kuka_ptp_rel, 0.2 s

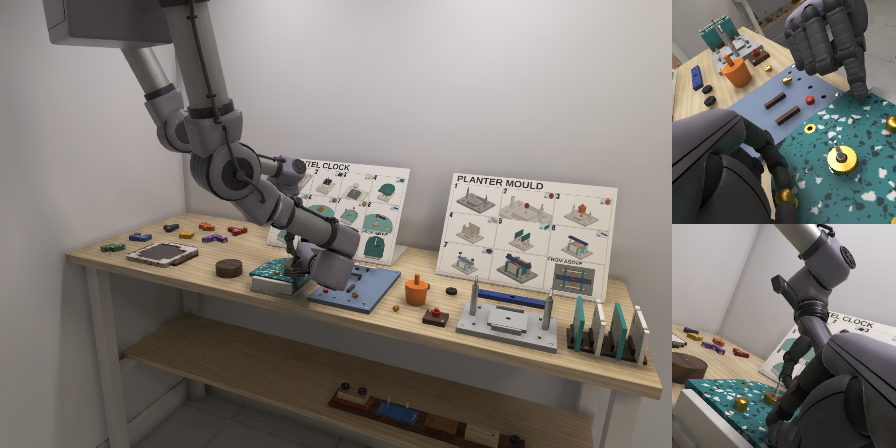R joints 6 -3 55 82 -68 -100, 360 4 59, 0 65 -76, 43 69 59, 0, tips 14 42 124, 21 50 126, 5 44 68, -12 41 61, -27 39 55. L joints 16 -7 57 30 -69 -73, 439 107 46, -17 -2 -99, -39 92 5, 2, tips 16 -33 108, 22 -57 109, 5 -44 65, -12 -42 58, -28 -39 53. Torso joints 790. Base. Camera -205 -932 511, 57 77 -28, 81 -59 2

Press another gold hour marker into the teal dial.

R: PTP_REL {A1 0.34, A2 -0.01, A3 -0.72, A4 0.15, A5 0.07, A6 -0.39}
R: SET_thumb({thumb_x -0.1, thumb_y -1.4, thumb_z 0.3})
R: SET_index({index_x -0.1, index_y 1.7, index_z 0.2})
R: SET_middle({middle_x 0.0, middle_y -1.0, middle_z 1.1})
R: SET_ring({ring_x 0.0, ring_y 0.0, ring_z 1.1})
R: SET_little({little_x 0.0, little_y 0.0, little_z 1.1})
L: PTP_REL {A1 -0.07, A2 0.03, A3 -0.23, A4 0.08, A5 0.25, A6 -0.18}
L: GRIP(0.0)
L: SET_little({little_x 0.0, little_y -1.0, little_z -0.7})
